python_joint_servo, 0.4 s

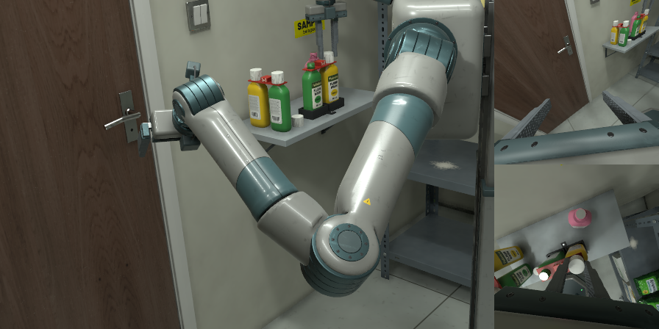R joints -39 82 58 100 -94 109 63, 385 -683 191, 0 0 -100, -87 -50 0, 37. L joints 20 59 5 125 -86 75 -23, 542 310 241, 48 -66 -58, -84 -52 -11, 128. Torso joints 726. Base. Camera 53 1425 682, 27 -88 -38, -96 -26 -9
right.servo_j([-0.686, 1.424, 1.010, 1.752, -1.636, 1.899, 1.107])
right.gripper.move(0.037)
left.servo_j([0.352, 1.035, 0.086, 2.178, -1.501, 1.307, -0.400])
left.gripper.move(0.128)
torso.move(0.726)
base.move(0.000, 0.000, 0.000)

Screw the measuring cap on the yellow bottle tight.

right.servo_j([-0.676, 1.422, 1.003, 1.751, -1.636, 1.902, 1.313])
right.gripper.move(0.027)
